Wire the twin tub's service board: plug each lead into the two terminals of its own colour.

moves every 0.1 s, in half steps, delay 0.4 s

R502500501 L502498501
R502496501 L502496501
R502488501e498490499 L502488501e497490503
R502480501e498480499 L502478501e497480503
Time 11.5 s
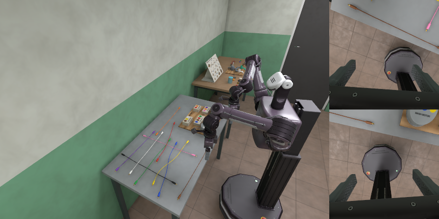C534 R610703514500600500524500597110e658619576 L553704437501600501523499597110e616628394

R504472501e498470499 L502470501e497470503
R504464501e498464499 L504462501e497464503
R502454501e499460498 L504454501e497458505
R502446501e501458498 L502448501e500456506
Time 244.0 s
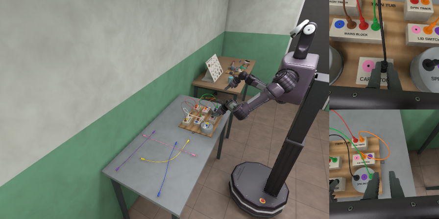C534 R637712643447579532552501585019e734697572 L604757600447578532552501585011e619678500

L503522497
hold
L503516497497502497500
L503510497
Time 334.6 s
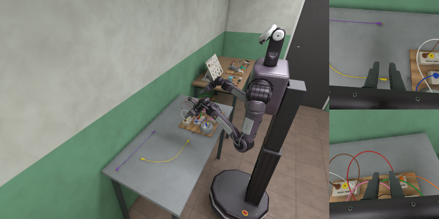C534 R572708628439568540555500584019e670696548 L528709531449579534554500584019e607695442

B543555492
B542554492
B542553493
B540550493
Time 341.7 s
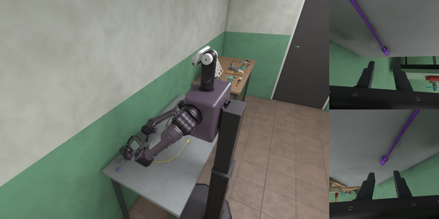C534 R462764564517562577402500522036e530690540 L401764466438562451562500422036e463689418

R501524502 L501526497
R504518502 L502518499
R504510502501500502478 L503510501500500500478
L503504501
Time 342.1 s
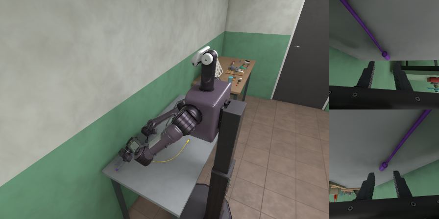C534 R461769565518562577402501522036e528689538 L399768465438562451562500421036e463689420

hold
hold
hold
hold
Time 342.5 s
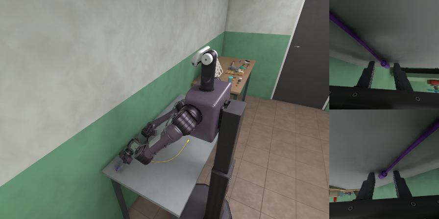C534 R461772565518561577402500522035e525688534 L399772465438562451562500421036e463689422

hold
hold
hold
hold
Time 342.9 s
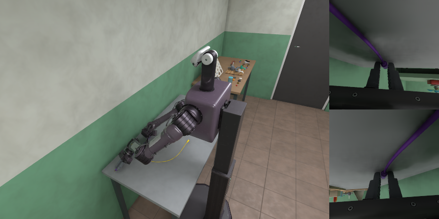C534 R461772565517561577402500522013e525688534 L399772465438562451562500421014e463689422

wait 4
R506502501498500501493 L503498501500500500493
R506502501498500501493 L503498501500500500493
R506502501500500500486 L503498501500500500493
hold
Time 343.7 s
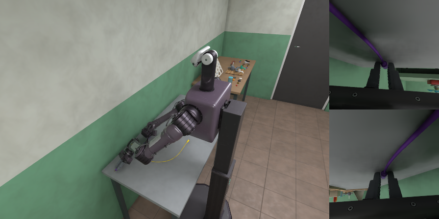C534 R461772565518561577402500522013e525688534 L399772465438562451562500421014e463689422

L502498499500500500494
L503498501500500500495
L503498501500500500495
R504496502 L503492501
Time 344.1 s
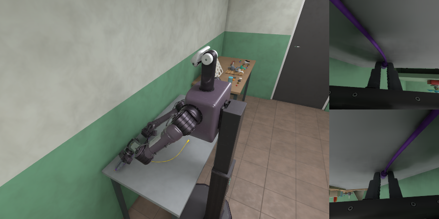C534 R461772565518561577402500522011e525688533 L399772465438562452562500421011e463689422

R504492502497500502500 L503488501
R506486501496502505500 L503484501503496501500
R507480500497506509500 L503480498510492500500
R507482500494512516500 L504480499518488502500
R507486500490518521500 L506486501524484503500
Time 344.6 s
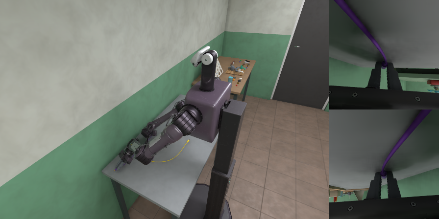C534 R461772565517561577402500522011e525688534 L399772465438562452562500421011e463689422

R507484500488522528500 L509484506531478503500
R508478502486526536500 L514480510537474501500
R513472501483532543500 L521470517546468503500
R513466501479536548500 L525464522551464504500
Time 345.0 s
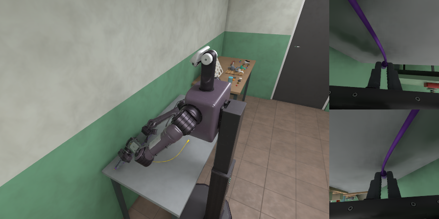C534 R462769565516566573405492529011e532691541 L399768465441566454567508426011e464690417

R513458501479538551500 L528458527554462504500
R514454503479540551500 L531454532556462503500
R514452503479540551500 L534450535556462503500
R514450503480540552500 L534448535556462503500
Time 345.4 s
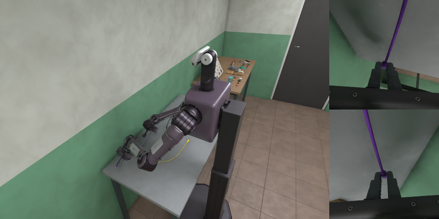C534 R463764565510579561419471551011e545696548 L402763468449579465581529449011e471695410

R513448501480540552500 L535448537556460503500
R513448501480538552500 L535450537556460503500
R513450501479538551500 L533450538557462505500
R512450499477540552500 L533450538557462505500
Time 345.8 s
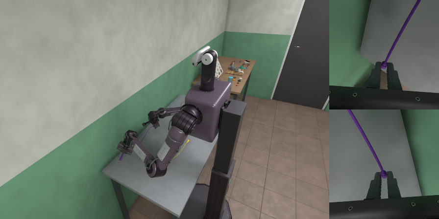C534 R465755565496588548449457574011e558701550 L408755474455588483589543485011e481701407

R509450499478540554500 L534448540556462503500
R510448500482538551500 L533448541556462503500
R510450500481534547500 L530452537551466504500
R508454502483532543500 L529456536546470503500
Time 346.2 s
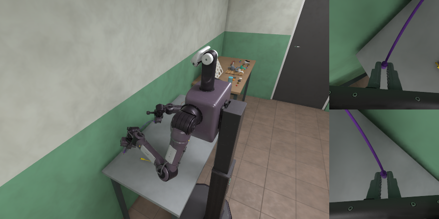C534 R468744566473588538492458590011e573705546 L415743482454588508585542531011e496707407

R507460500486528536500 L525460529538474503500
R507468500489522530500 L521466524533478502500
R504476499490516521500 L517476518524484500500
R504482499494512516500 L512482514516488501500
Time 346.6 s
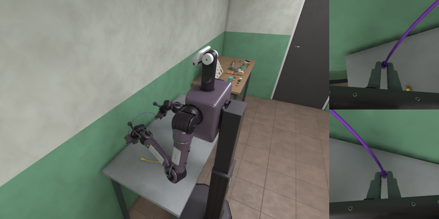C534 R470731566449578536535481592011e588707539 L423731492445578531568520571011e507709404

R503488501497508509500 L507488507508494502500
R502496499 L504496502504498499500
hold
hold
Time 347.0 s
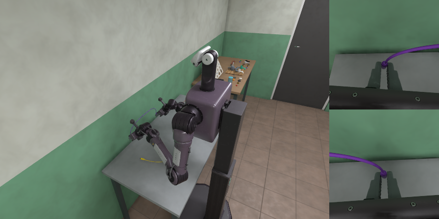C534 R471725566439570538552498586011e592707537 L427724496439570538556503583011e506708401

L502498499
hold
R502498499
hold
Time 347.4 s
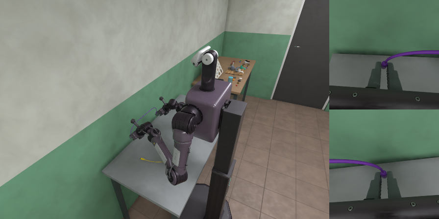C534 R471724566439568539554500584011e592707537 L427724497439568539554500584011e507708402

R502494499 L502494499
R502480499e499484498 L502480499e494482499
R502464499e499466498 L502464499e494464499
R502452499e497458499 L503454498e497458502
R502450496e496460498 L503450498e498460504
R502450499e496460498 L502452499e498460504
R502462499e499460498 L502462499e501460504
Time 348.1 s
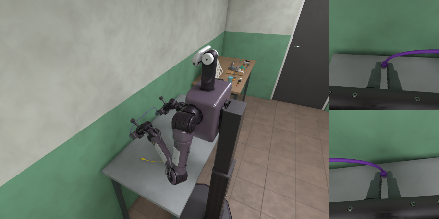C534 R471722566439568539554500584011e592706537 L427722497439568539554500584011e506707401

R502478499e502466499 L503478501e504466502
Le504484502
hold
hold
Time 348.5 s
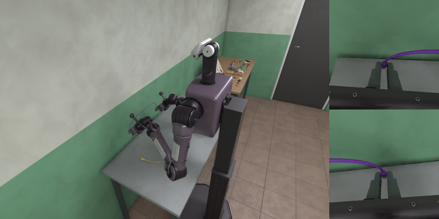C534 R471711566438568539554500584011e592697537 L427711497439569539554500584011e505697401

hold
hold
hold
hold
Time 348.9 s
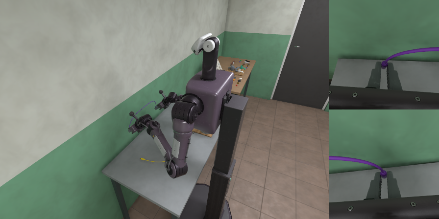C534 R471709566439568539554500584011e592692537 L427709498439569539554500584011e506693401

hold
B498495500
B495488499
B492481498
R509498506499500503500 B490476498
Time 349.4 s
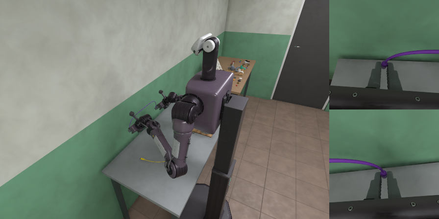C534 R471709566439568539554500584011e592692537 L427709498439568539554500584011e506693401

B487470498
B484464498
R502498499 L502498499 B482459497
B481455496
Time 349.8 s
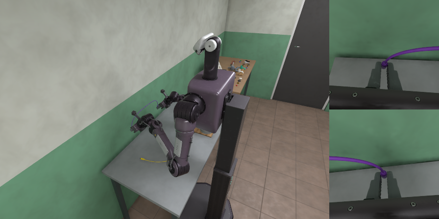C534 R476709570439568540554499584011e597692540 L432709501439569540555500584011e510693404

B479451496
B477447496
B475444496
B474441496
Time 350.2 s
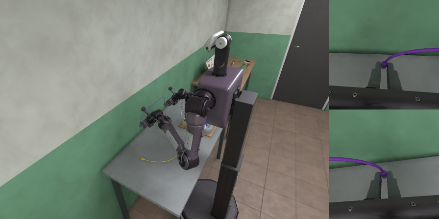C534 R495709582439568540555500584011e616692551 L450709514439568540555500583011e528693417

B473438496
B473436495
B472435495
B471435495
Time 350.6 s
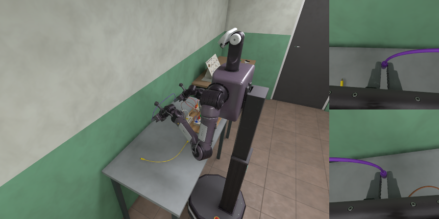C534 R516709596439568541556500583011e633692562 L470709528440569541556500583011e544693428

B471435495
B472435495
B473436496
B473437496
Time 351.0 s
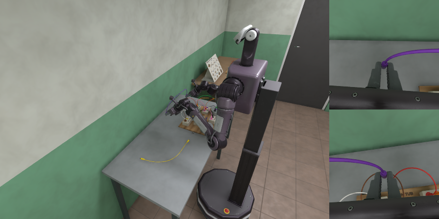C534 R547709616440568542557500582011e667692582 L500709549440569542558500582011e575693450

B474440495
B475443495
B477447496
B478450497
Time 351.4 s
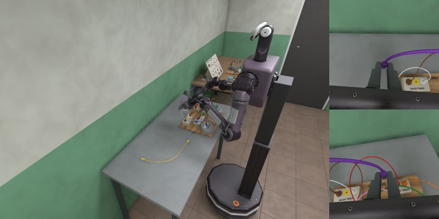C534 R572709632440568543558500581011e688692594 L524708565441568543559500581011e594693463

B480455497
B482459497
B485464497
B487469498
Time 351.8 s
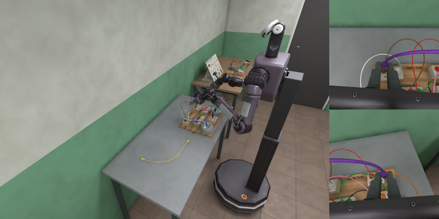C534 R597709647441568543559500581011e713692608 L548708581441568543560501580011e618693478

B489475498
B492481499
B495487499
B497494500
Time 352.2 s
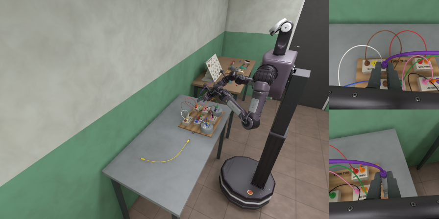C534 R614709657441568544560500580011e731692617 L565708592442568544560501580011e635693489

hold
hold
hold
hold
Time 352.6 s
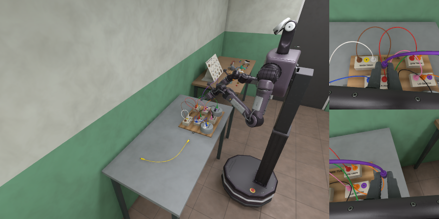C534 R622709662441568544560500580011e739692622 L572708597442568544561501579011e643693494

hold
hold
hold
hold
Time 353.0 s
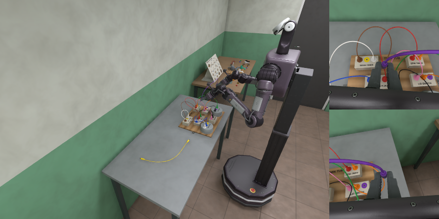C534 R621709661441568544560500580011e740692622 L572709596442569544561500580011e643693494

hold
R485498478499500498500 L508496507497496497500
R468498457497498497500 L514494514495494491500
R450502440498496494500 L519494521493490488500
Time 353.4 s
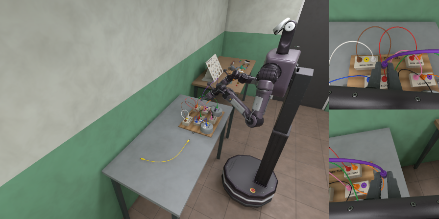C534 R621709661441568544560500580011e740692622 L572709596442568544561500579011e643693494

R439510431495494491500 L524494527492488486500
R442534444492492491500 L520494522490490488500
R451562468492492491500 L517494515494494489500
R468588502494492492500 L513494507498496494500
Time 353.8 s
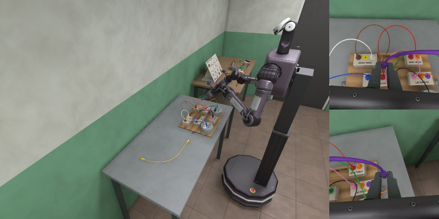C534 R616709655442570543559500580011e736692626 L574708598444572540558500581011e639693496

R484604528495494494500
R495614529495496494500 L504498499
R498614520496496495500
R499606506
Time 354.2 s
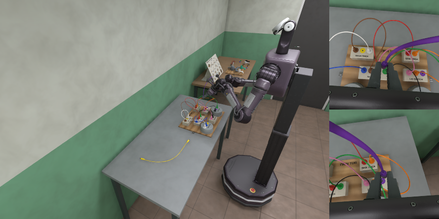C534 R604719646446576536555499584011e723693627 L577707603448579533552500585011e626690502

R498592494
R493560482
R490530475
R490510478
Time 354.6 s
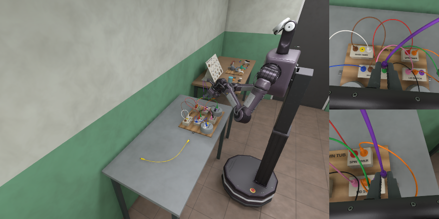C534 R602744651448579532552500585011e720695618 L578707603448579532552500585011e625690503

R492502483
hold
R500498497
hold
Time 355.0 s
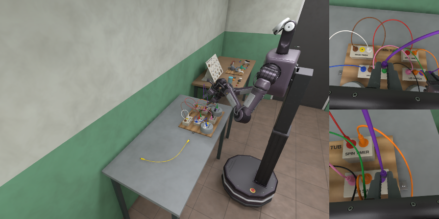C534 R599756647448579532552500585011e716695615 L578707603448579532552500585011e625690503

hold
hold
hold
hold
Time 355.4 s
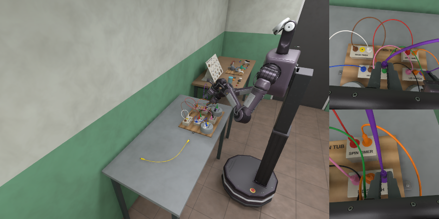C534 R598756646448579532552500585011e715695615 L578707603448579532552500585011e625690503

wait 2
R502504499
R502508499498500501500
R500512497
R502516499
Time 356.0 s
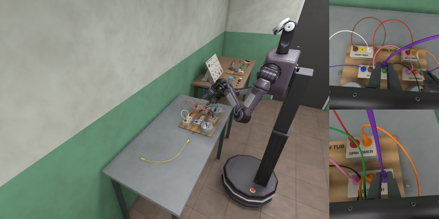C534 R598756646448579532552500585011e715695615 L578707603448579532552500585011e625690503

R502514499
R502510499
hold
R504504499500500500500
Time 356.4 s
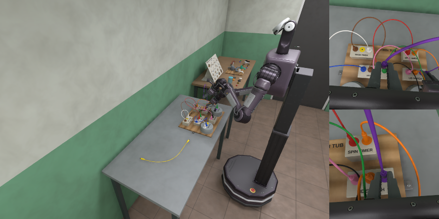C534 R598759646447579532552500585011e714695614 L578707603448579532552500585011e625690503

hold
hold
hold
hold
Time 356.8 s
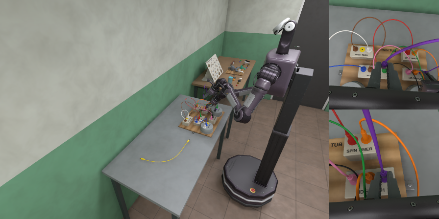C534 R598759646447579532552501585011e714695614 L578707603448579532552500585011e625690503

R504508499
R504514499
R504520499
R504524499499500496500
R506528498
R506530498
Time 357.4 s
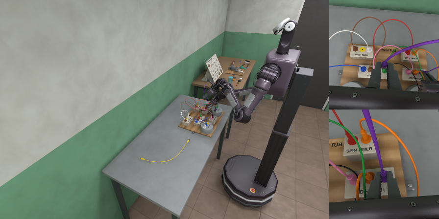C534 R598760646447578532552501585011e714695614 L578707603448579532552500585011e625690503

hold
hold
R506514498
R504508499
